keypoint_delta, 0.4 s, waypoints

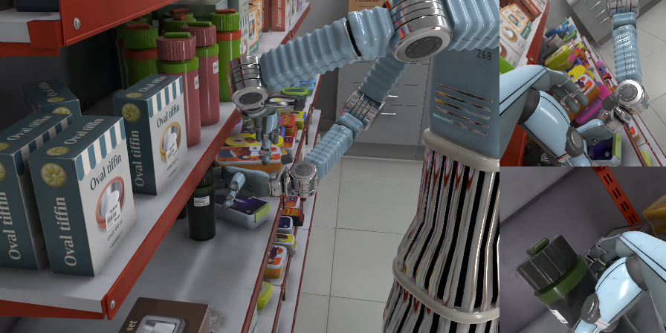R -113 585 1100, -61 24 -75, -78 -7 62, 108, tips 16 23 127, 25 155 127, 6 155 127, -12 156 123, -28 156 103. L 34 433 1028, 2 100 -4, -14 -3 -99, 101, tips 16 -31 126, 25 -147 128, 6 -148 127, -12 -148 122, -28 -151 106. Camera 695, -1 42 91, 100 1 0

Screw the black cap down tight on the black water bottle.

R528491543500500500500500500t500500500i500500500m500501500r500500500l500500500 L500500500500500496500500505t501500500i500500500m500500500r500500500l500500500
